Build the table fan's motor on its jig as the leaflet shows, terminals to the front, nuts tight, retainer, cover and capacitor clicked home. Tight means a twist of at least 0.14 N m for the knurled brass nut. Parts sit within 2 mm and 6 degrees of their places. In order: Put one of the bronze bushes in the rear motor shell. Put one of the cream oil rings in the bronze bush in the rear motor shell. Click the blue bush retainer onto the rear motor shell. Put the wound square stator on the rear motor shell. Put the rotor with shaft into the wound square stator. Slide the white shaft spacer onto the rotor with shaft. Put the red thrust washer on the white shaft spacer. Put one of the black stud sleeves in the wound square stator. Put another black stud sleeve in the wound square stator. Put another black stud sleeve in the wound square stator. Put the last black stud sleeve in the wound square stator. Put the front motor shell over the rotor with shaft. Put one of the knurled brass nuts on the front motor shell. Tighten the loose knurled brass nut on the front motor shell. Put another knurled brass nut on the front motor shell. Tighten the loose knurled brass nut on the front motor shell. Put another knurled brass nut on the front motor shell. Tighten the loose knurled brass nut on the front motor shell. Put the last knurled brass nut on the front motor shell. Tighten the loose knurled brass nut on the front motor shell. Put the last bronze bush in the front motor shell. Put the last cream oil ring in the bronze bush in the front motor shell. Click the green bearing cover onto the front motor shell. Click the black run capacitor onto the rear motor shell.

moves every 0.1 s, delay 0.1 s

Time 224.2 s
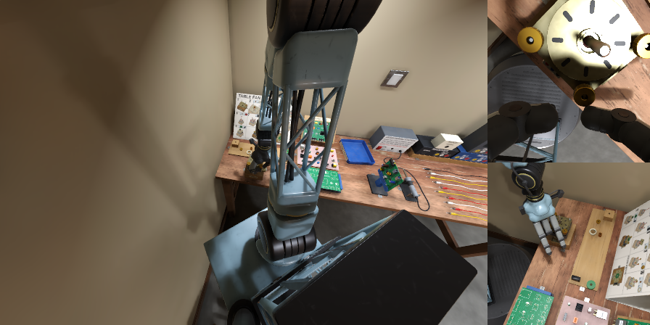C553 R523680374500600500584499554019t500478657i530622659m500520660r470625657e521508321

R503500515
R496500516
R494500518t500501500m500501500
R495501520
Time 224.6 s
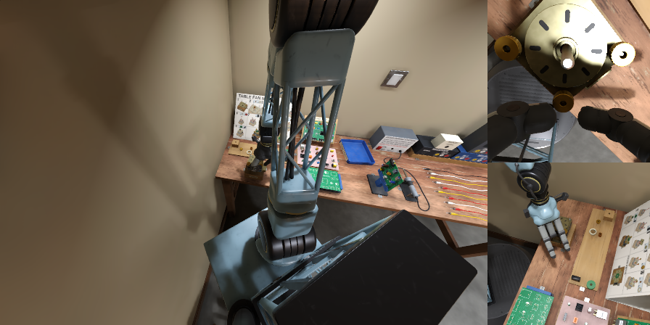C553 R525680379500600500584500554020t500476658i530622659m500519660r470625657e521509325

R497501519t500504499
R492501509t500506498
R487500496t500506498
R489499487t500502500
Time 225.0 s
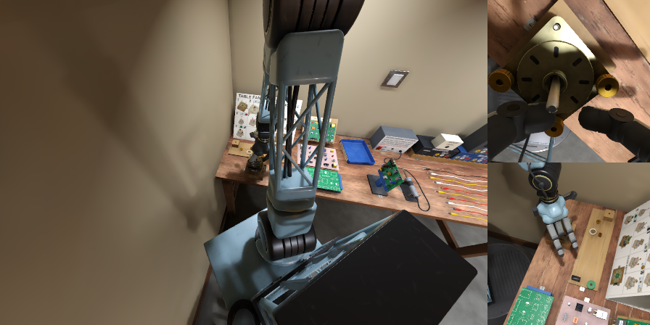C553 R522680385500600500584500554019t500477658i530623659m500519660r470625657e519510328

R498500485
R504500484t500499500
R506500483
R505500480
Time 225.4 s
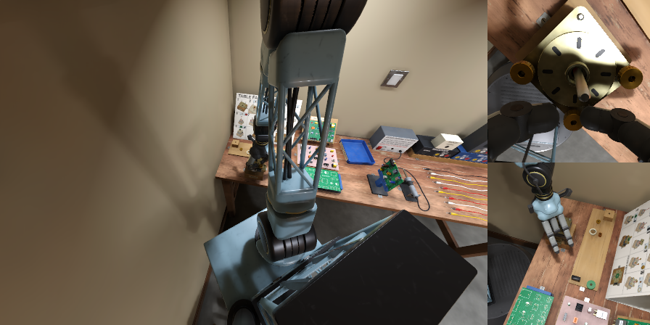C553 R520680380500600500584499554020t500479658i530623659m500522661r470625657e519509324

R504501481m500495499
R508501491m500493498
R513500504
R511500513m500499500
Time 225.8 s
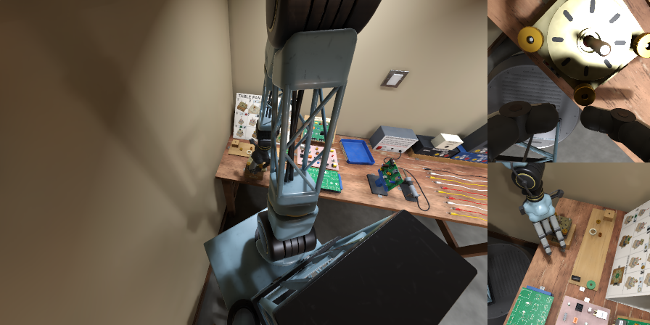C553 R523680374500600500584499554018t500478658i530623659m500520660r470625657e521508321

R503500515m500501500
R496500516
R494500517
R495500520t500503499
